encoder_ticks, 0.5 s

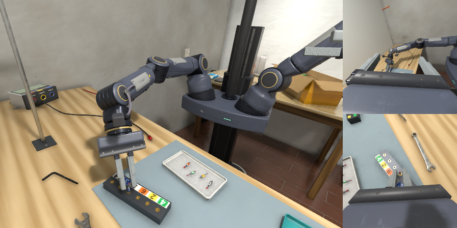R joints 2 85 53 20 137 -59 -51, 776 -16 52, 35 54 -76, 85 -53 0, 14. L joints 69 20 49 84 52 89 58, 456 280 389, 27 -96 -7, -92 -23 -32, 110. Torso joints 463. Camera 994 225 405, -77 -46 -45, -54 84 7
2073,3018,2651,2281,3609,1377,1467,14,2830,2272,2609,3007,2637,3064,2708,110,463

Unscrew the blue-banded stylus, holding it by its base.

2045,2890,2382,2569,3517,1653,2057,14,2830,2271,2609,3005,2637,3064,2709,110,463
